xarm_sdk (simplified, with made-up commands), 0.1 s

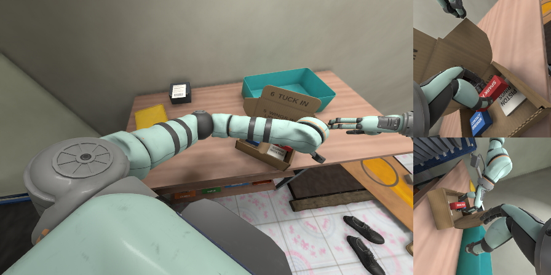R 579 -158 979, 32 44 -84, -38 87 31, 60, tips 13 3 104, 18 75 106, 4 76 105. L 511 -25 890, 1 18 -98, -100 1 -1, 20, tips 13 -23 104, 18 -55 105, 4 -56 105. Base. Head 33 50. Camera 119 39 1365, 45 35 -82, 54 -84 -7
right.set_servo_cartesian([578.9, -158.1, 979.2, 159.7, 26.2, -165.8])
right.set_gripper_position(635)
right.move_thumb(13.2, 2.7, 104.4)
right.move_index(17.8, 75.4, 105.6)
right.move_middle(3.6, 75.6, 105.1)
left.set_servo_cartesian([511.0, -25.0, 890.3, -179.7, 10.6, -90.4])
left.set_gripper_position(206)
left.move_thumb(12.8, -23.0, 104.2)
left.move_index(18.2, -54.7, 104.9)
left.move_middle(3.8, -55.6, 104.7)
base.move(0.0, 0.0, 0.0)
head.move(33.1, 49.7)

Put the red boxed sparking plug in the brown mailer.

right.set_servo_cartesian([579.0, -156.9, 979.3, 159.8, 26.1, -165.7])
right.set_gripper_position(636)
right.move_thumb(13.2, 2.7, 104.5)
right.move_index(17.7, 76.3, 105.5)
right.move_middle(3.7, 75.7, 105.2)
left.set_servo_cartesian([511.5, -26.4, 857.4, -179.6, 10.2, -90.5])
left.set_gripper_position(53)
left.move_thumb(14.8, -41.4, 98.4)
left.move_index(17.5, -43.6, 101.3)
left.move_middle(3.9, -49.8, 102.8)
head.move(33.0, 49.7)
